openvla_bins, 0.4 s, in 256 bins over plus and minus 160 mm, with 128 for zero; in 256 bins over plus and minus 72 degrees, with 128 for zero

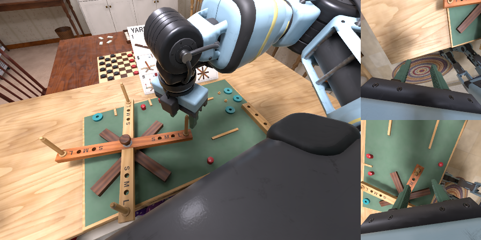R 7 -6 395, 9 53 85, 79 48 -38, 54. L -460 148 199, 0 62 78, 99 12 -10, 50. Base. Head -30 51. Camera 1313, 0 -62 -78

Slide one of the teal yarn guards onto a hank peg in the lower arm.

170 94 181 132 131 126 126 128 128 128 128 128 128 117 128 128 128 128 128
